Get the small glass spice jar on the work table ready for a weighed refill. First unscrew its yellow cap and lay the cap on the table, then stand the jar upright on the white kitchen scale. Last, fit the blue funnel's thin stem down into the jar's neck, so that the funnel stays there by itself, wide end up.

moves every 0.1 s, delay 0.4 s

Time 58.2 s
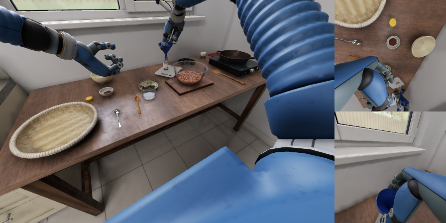C542 R500556505462591516536498593102t526509698i541638700m511636699r482569590e553484358 L431549418543495590483401502040t526458698i542392699m512392699r482436606e384469259

hold
hold
hold
R500498498
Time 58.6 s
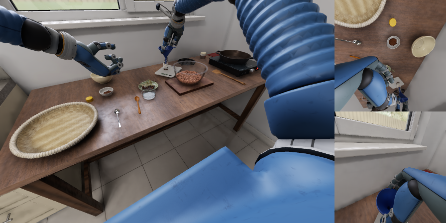C542 R500562505462591516536498593102t526509698i541638700m511636699r482569590e552485358 L431549418543494590483401502040t526458698i542392699m512392699r482436606e384469259

R499498498
R499497498
hold
R500497497t499512500i500492500
hold
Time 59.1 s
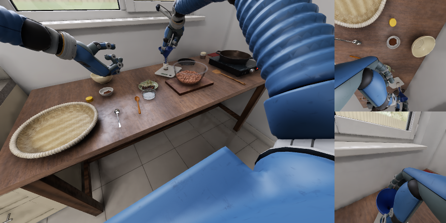C542 R500563505462591516536498593102t526509698i541638700m511636699r482569590e552485358 L431549418543494590483401502040t526458698i542392699m512392699r482436606e384469259

hold
hold
Rt500506500i499496500m500498499
Rt501500500i499500500m500499500
